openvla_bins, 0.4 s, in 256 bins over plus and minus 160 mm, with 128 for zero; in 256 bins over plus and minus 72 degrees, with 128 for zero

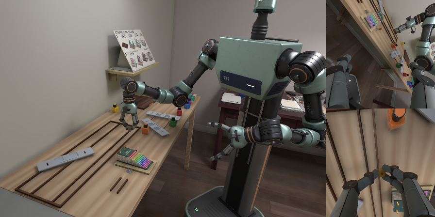R -180 102 1111, -5 92 38, 93 18 -31, 5, tips 0 -11 145, 12 11 147, -12 10 146. L 214 141 902, -76 25 61, -6 -95 31, 126, tips 0 75 145, 12 -74 147, -12 -74 147. Base. Camera 615, 5 -92 -39

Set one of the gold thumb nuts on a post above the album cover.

125 153 65 130 100 117 0 128 128 128 128 128 128 128 128 128 128 128 128 128 128 128 255 128 128 128 128 128 128 128 128 128 128 128 128
